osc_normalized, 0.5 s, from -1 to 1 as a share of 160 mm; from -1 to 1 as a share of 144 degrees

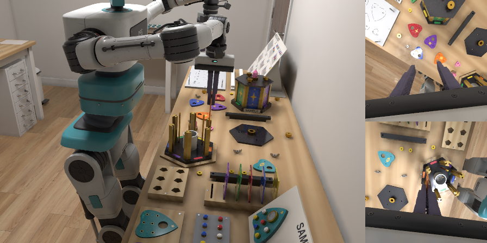R 410 -27 220, 0 0 -100, -100 -3 0, 3. L 350 390 287, -1 0 -100, 69 -72 0, 61. Base. Camera 471 -1092 683, -13 88 -46, 99 17 4

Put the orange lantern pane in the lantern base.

[0.001, -0.001, -0.048, 0.000, 0.000, 0.000, 1.00, 0.000, 0.000, 0.000, 0.000, 0.000, 0.000, 0.05, 0.000, 0.000, 0.000]
